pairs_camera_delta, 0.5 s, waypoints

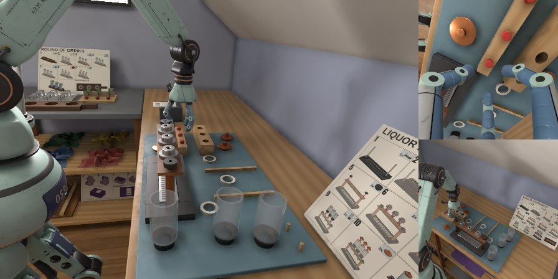R -97 -53 897, -7 91 40, 98 -1 20, 48, tips 0 -32 147, 27 16 147, -28 16 147. Base. Camera 449, 7 -91 -41

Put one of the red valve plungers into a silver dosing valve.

position x=-2 y=+32 z=+16 rotation rx=+0.5 ry=+0.0 rz=-0.3 grip=+1 thumb thumb_x=+0 thumb_y=+0 thumb_z=+0 index index_x=-1 index_y=-1 index_z=-1 middle middle_x=-1 middle_y=+0 middle_z=-1 | base forward=+0 left=+0 turn_left=+0.0
